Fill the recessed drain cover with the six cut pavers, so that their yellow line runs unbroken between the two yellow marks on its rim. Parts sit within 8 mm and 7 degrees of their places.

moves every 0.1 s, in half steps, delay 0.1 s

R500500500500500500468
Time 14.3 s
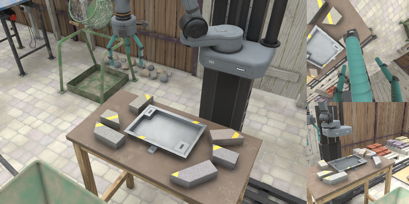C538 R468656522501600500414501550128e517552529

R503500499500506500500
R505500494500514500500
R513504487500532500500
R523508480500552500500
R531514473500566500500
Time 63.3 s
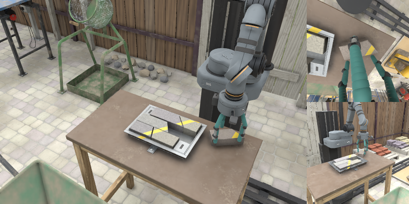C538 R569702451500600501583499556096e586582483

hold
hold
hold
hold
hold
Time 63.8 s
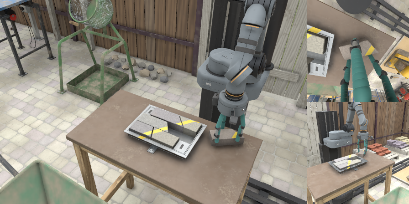C538 R569702451500600501583499556080e586582483

R500498500
R498486499500498500500
R497470501500492500500
R492444503500478500500
R482426504500462500500
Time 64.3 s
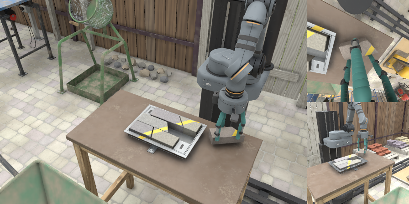C538 R568698451500600501580499560080e587581485

R473434504500442500500
R466456505500426500500
R456480507502418501500
R448492510502418501500e475500492
R440498512503418499500e470500489
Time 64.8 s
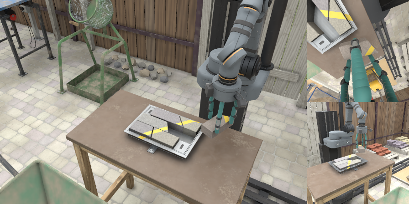C538 R559686453500600501528499596080e587579493

R437498513502418501500
R435498514502416501500
R435496514502416501500
R436496512500416500500
R438496511500416500500
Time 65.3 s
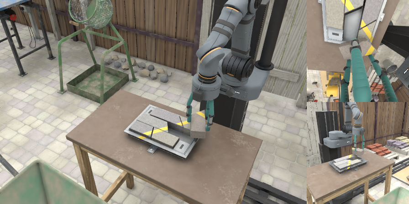C538 R542686456500600502452498588080e576579491

R443498511502416501500
R450500510502418501500
R460502509500420500500
R467504508500426500500
R477506506500444500500
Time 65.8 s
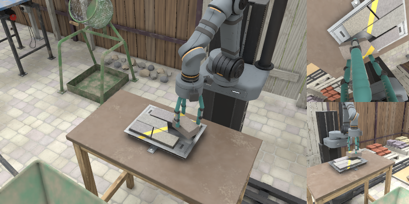C538 R528687459500600501404500528080e565579491

R485506503500462500500
R493502501500478500500
R497500501
R500498500
hold
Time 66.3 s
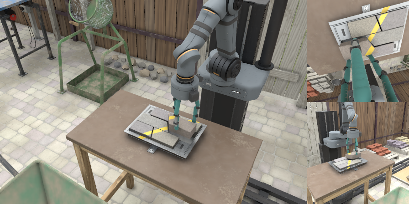C538 R525689459500600501400500503080e560579490

hold
R502506501498498499500
R500516500
R500524500
R500528500498500499500
R502528501
